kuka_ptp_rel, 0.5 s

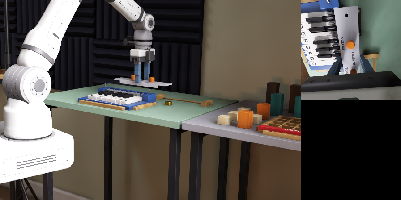R joints -11 27 93 0 60 -94, 607 102 869, -1 0 -100, 97 25 -1, 51. Torso joints 337. Base. Camera -552 -1255 1119, 65 73 -18, 75 -66 3

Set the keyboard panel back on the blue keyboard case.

PTP_REL {A1 -3.72, A2 -4.74, A3 8.37, A4 0.04, A5 -3.57, A6 3.72}
GRIP(44.7)
